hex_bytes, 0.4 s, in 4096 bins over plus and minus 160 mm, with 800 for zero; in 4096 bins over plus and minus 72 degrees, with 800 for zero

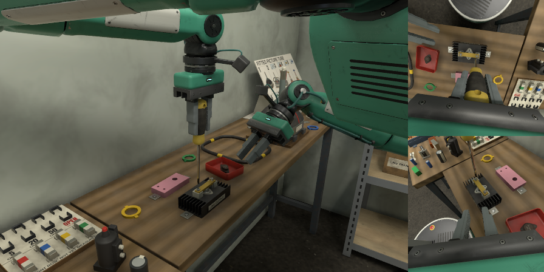R 104 311 677, -65 64 -41, -53 1 85, 24. L -11 211 614, -2 100 0, -63 -1 -77, 31. Camera 414, 0 35 94, 100 0 0

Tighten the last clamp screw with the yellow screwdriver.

800800800800800800C8D7F76307FF8037FD63FFFF
